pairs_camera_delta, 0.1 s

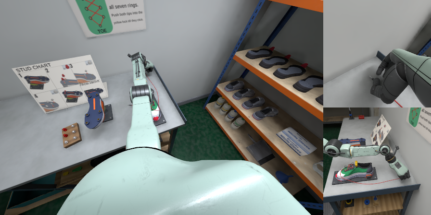R -149 -326 982, -25 38 89, 67 -60 44, 3, tips 23 41 128, 24 72 131, 8 52 89, -13 48 80. Base. Camera 633, 0 -59 -81

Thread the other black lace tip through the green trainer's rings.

position x=+1 y=+3 z=+4 rotation rx=+0.2 ry=-0.2 rz=-0.2 grip=-1 thumb thumb_x=+0 thumb_y=+0 thumb_z=+0 index index_x=+0 index_y=+0 index_z=+0 middle middle_x=+0 middle_y=+0 middle_z=+0 ring ring_x=+0 ring_y=+0 ring_z=+0
